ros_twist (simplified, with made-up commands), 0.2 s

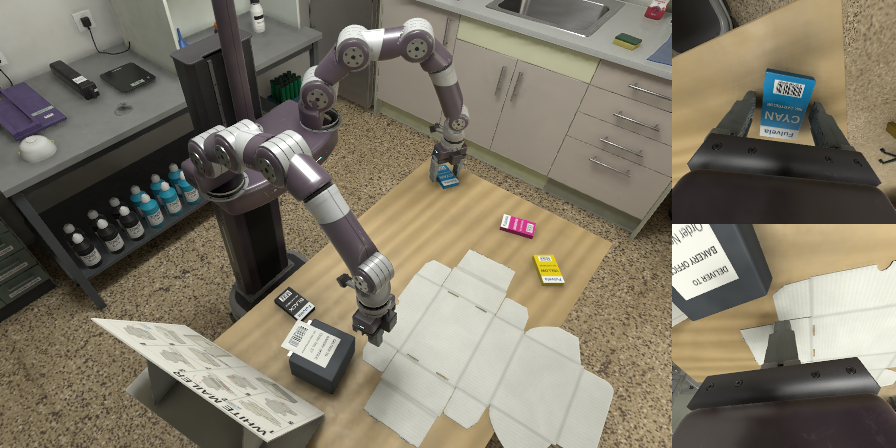R 606 -229 97, 11 -2 -99, -9 100 -3, 0. L 390 433 15, 0 0 -100, 51 86 0, 76. Base. Camera 854 -626 993, -45 50 -74, 75 66 -1

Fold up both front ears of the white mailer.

right_twist: {linear: {x: 0.000, y: 0.000, z: 0.000}, angular: {x: 0.00, y: 0.00, z: 0.00}}
right_gripper: {position: 0.000}
left_twist: {linear: {x: 0.006, y: -0.006, z: 0.103}, angular: {x: -0.02, y: -0.01, z: 0.02}}
left_gripper: {position: 0.076}
cmd_vel: {linear: {x: 0.000, y: 0.000}, angular: {z: 0.00}}
